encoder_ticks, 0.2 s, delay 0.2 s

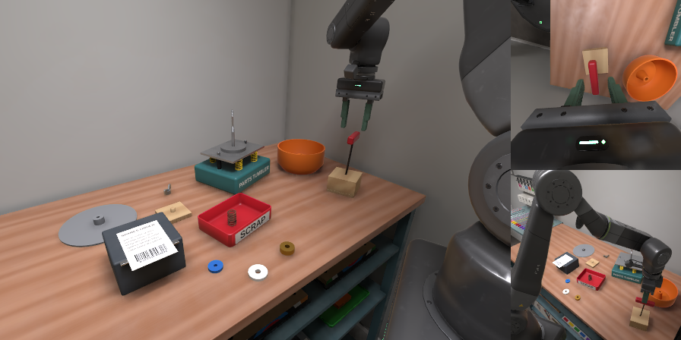R joints 46 38 82 0 59 -138, 366 -415 203, 0 0 -100, 100 2 0, 44. Torso joints 503. Base. Camera 183 348 402, 50 -76 -42, -83 -56 0
2576,2481,2986,2051,2725,481,44,503,0,0,2048

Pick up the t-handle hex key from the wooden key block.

2587,2495,2986,2071,2713,455,44,503,0,0,2048
